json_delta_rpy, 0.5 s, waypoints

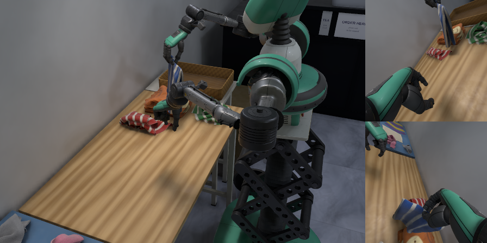R 475 -78 327, 0 0 -100, 71 71 0, 0, tips 14 44 122, 19 60 125, 5 59 125, -13 55 122, -27 56 109. L 364 261 232, 0 0 -100, -86 51 0, 22, tips 15 -21 124, 15 -72 126, 6 -44 74, -10 -40 66, -22 -39 60. Base. Camera -95 1291 978, 31 -78 -55, -94 -35 -3

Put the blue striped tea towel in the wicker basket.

{"right": {"position": {"x": 40.0, "y": -192.3, "z": 6.3}, "rotation": {"roll": 0.4, "pitch": 0.1, "yaw": -22.9}, "thumb": {"thumb_x": 5.2, "thumb_y": 26.4, "thumb_z": -14.3}, "index": {"index_x": 0.8, "index_y": -19.1, "index_z": -7.9}, "middle": {"middle_x": 0.2, "middle_y": -8.9, "middle_z": -4.0}, "ring": {"ring_x": 0.1, "ring_y": -0.8, "ring_z": -0.5}, "little": {"little_x": 0.1, "little_y": 0.0, "little_z": 0.0}}, "left": {"position": {"x": 0.0, "y": 0.6, "z": -0.2}, "thumb": {"thumb_x": 0.1, "thumb_y": 0.2, "thumb_z": 0.0}, "index": {"index_x": -0.1, "index_y": -0.1, "index_z": 0.0}, "middle": {"middle_x": 0.0, "middle_y": -0.1, "middle_z": -0.1}, "ring": {"ring_x": -0.1, "ring_y": 0.0, "ring_z": -0.1}, "little": {"little_x": 0.2, "little_y": 0.0, "little_z": 0.1}}, "base": {"forward": 0.0, "left": 0.1, "turn_left": 0.0}}
